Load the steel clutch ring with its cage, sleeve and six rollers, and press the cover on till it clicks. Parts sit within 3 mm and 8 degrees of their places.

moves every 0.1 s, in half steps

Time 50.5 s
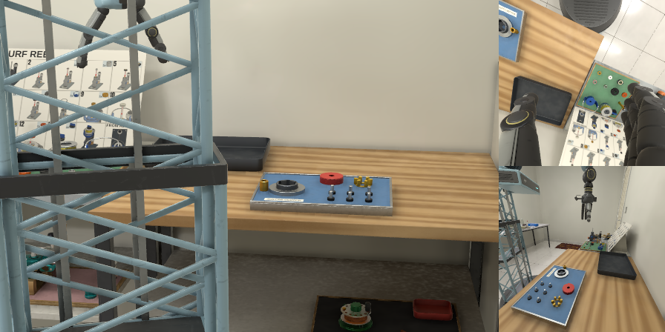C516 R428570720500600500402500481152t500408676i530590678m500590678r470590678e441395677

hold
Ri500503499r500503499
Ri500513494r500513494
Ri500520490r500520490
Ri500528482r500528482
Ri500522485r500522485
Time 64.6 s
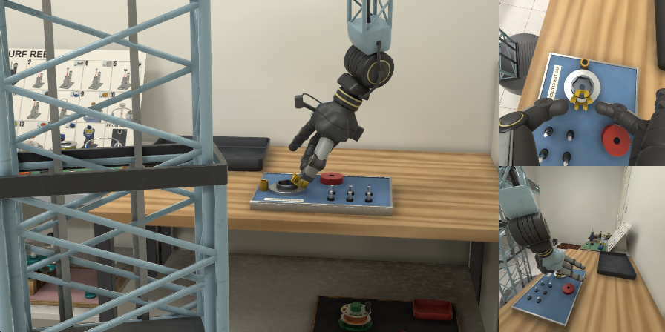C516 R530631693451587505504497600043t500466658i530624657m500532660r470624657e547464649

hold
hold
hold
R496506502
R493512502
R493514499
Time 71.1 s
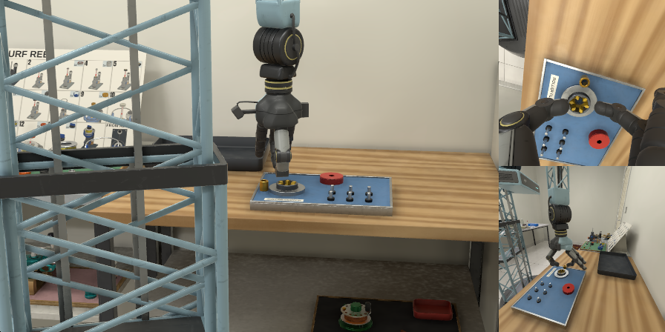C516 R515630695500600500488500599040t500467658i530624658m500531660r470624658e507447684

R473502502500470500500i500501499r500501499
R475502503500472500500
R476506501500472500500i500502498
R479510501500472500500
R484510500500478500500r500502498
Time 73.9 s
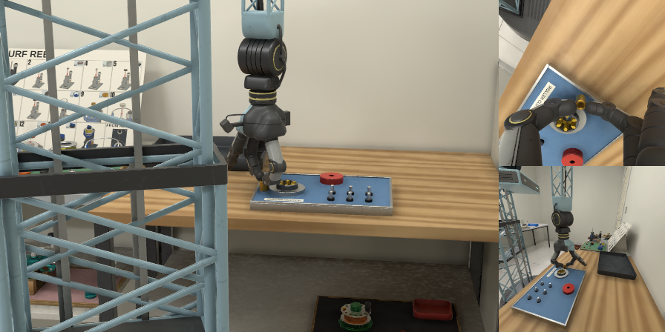C516 R507636695500600500456500590013t500479658i530621660m500515660r470621660e503452688

Rt500500499i500503497m500498499r500503497
Rt500501498i500500499m500495497r500500499
R500500500i500496503r500496503
R500492500t500504498i500495504m500494497r500494504
R501484498i500496503m500495498r500496503
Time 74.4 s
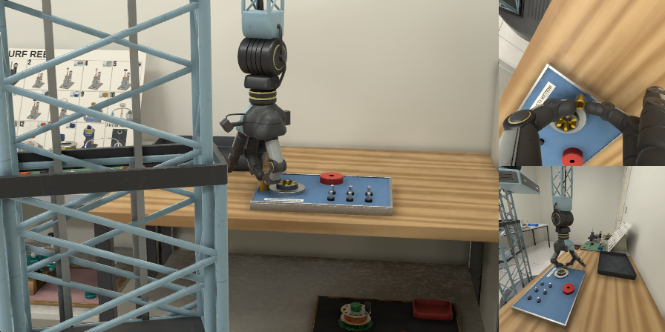C516 R507636695500600500456500590012t500479658i530614666m500514660r470614666e503452688

R506474499500492500500i500498501r500498501
R514466498500486500500i500499500
R527466498500482500500
R537474496499480502500
R542486495499478502500
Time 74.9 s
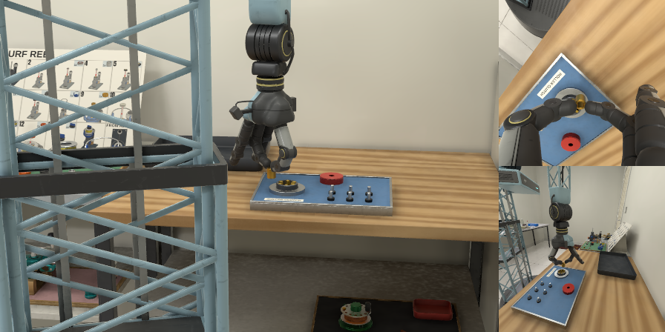C516 R513628695500600500445500584012t500479658i530606672m500515660r470606671e506445684

R544496497500478500500
R535506498500484500500i500505497r500505497
R520512498500490500500
R508512499500494500500
R502508501
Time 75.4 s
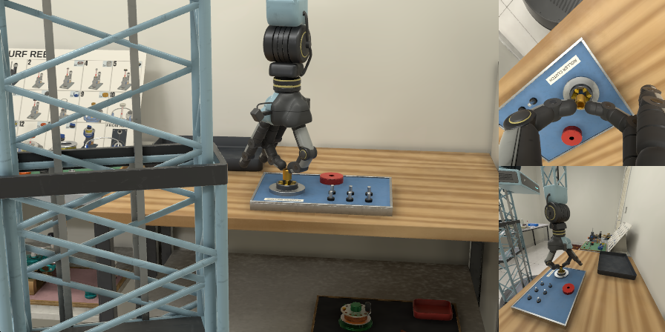C516 R520629694500600500435500576012t500479658i530608670m500515660r470608670e512446681

R500504500
R498502499
hold
hold
R500500500
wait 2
R499502502
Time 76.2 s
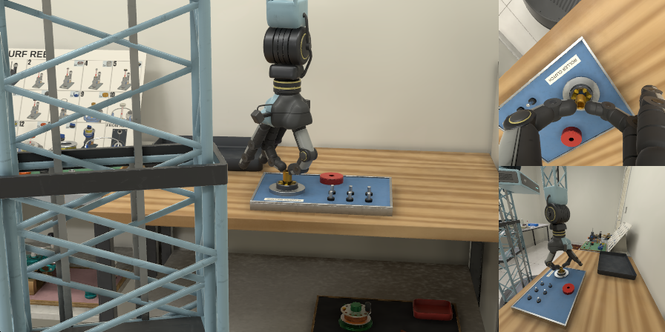C516 R520630694500600500434500575012t500479658i530610669m500515660r470610669e512447681

R497506503
R497508503
R500508500
R501508498
R500508500
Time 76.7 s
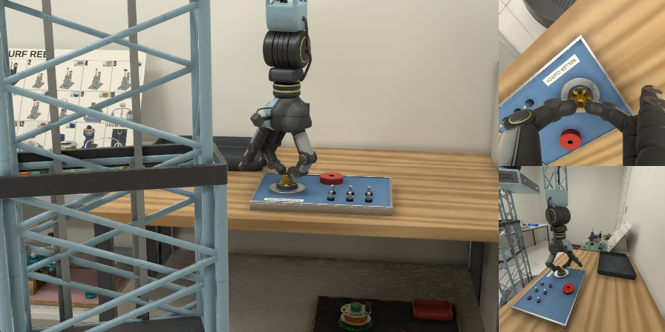C516 R520632694500600500434500575012t500479658i530610669m500515660r470610669e512449682

R500508500
R500510500
R500510500
R500508500
R500504500
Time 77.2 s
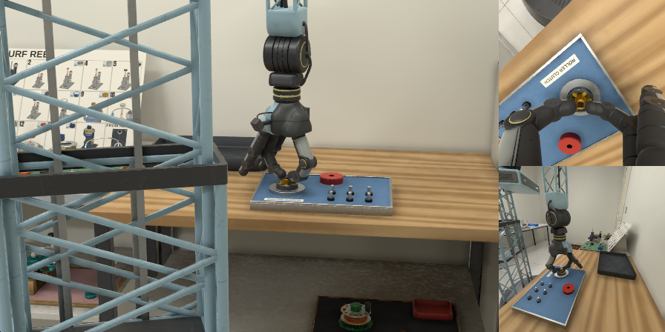C516 R520635694500600500434500575012t500479658i530610669m500515660r470610669e512451682

hold
hold
R500502500t500503499m500496498
Rt500501499m500498499r500501500
Rt500499500i500501500m500501500
hold
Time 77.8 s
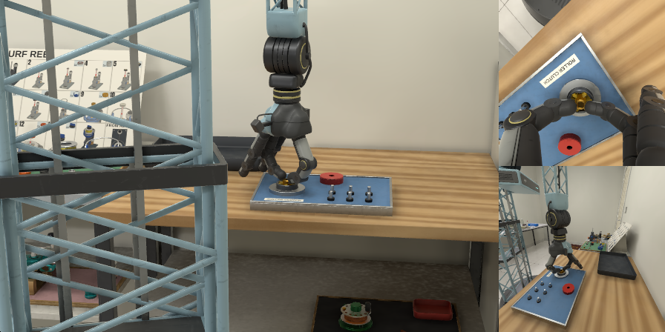C516 R520635694500600500434500575012t500479658i530610669m500515660r470609669e512452682

R498496499t500499500m500502500
R500492500t500497500i500505497m500505500r500504497
R505484497500498500500t500499500i500509493m500504500r500509493
R513478493500496500500i500511491r500511491
R535480482500494500500t500501500i500510492r500510492
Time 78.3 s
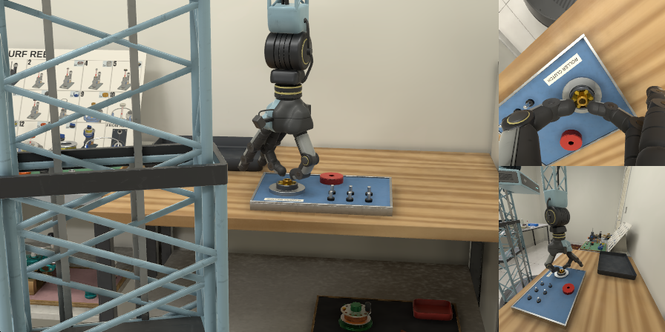C516 R522632694500600500433500574019t500477658i530617664m500519660r470617663e513449681

R555486473500490500500i500507494r500507494
R570492467500488500500i500504496
R573498466500488500500i500502498r500502498
R572500465500488500500
R572500465500488500500r500501499
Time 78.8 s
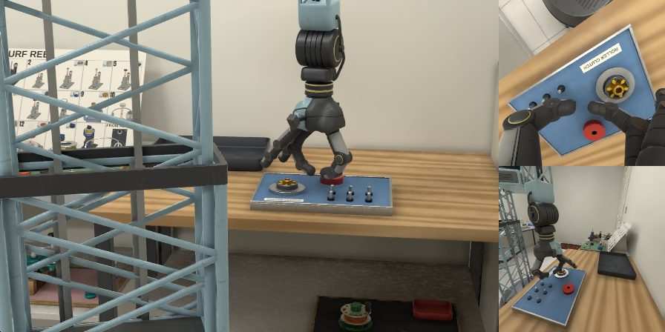C516 R539630685500600500426500567018t500478658i530624657m500519660r470624657e527448669

R574500465500488500500
R574500465500488500500
R572502465500488500500
R568506467500488500500
R551512474500492500500
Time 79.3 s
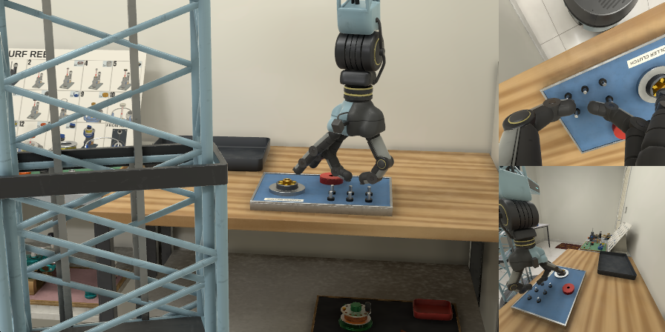C516 R558631676500600500419500558018t500478658i530625657m500519660r470624657e541450653

R531514487500494500500
R514512496
R504508498
hold
hold
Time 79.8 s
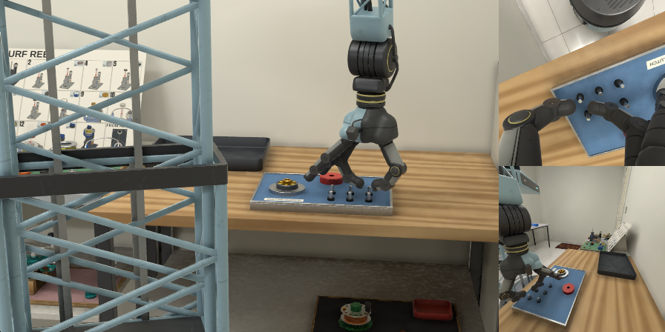C516 R563634674500600500417500556018t500478658i530625657m500519660r470624657e544454650

hold
R501508498m500499500
R503516497t500502499i500497502m500496498r500498502
R501516498t500502500i500501500m500498500r500501500
R500510500t500501499i500501500m500499499r500500501
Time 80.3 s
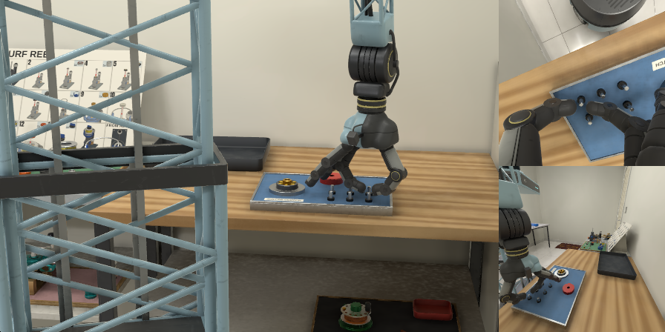C516 R563636674500600500417500556014t500479658i530624658m500517660r470624657e544456650

R500504500t500503499i500497503m500497499r500496504
Rt500499500i500500501m500500501r500499500
R500500500t500501499i500498501m500497499r500499500
Rt500500501i500504497m500501501r500504497
Rt500501501m500499501
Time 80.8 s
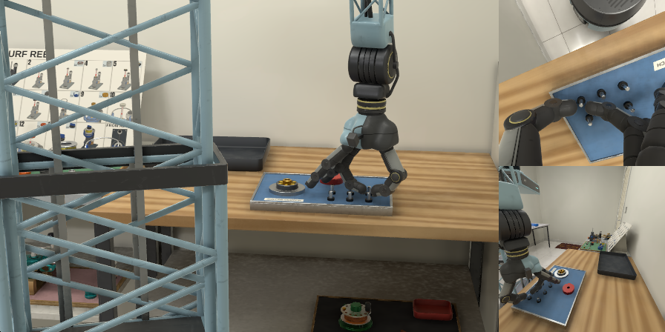C516 R563637674500600500417500556012t500480657i530623658m500516659r470620661e544457650

Rt500504501m500496501r500505495
Rt500505500
Rt500505500m500495500
Rt500505500m500495500
Rt500504500m500495500
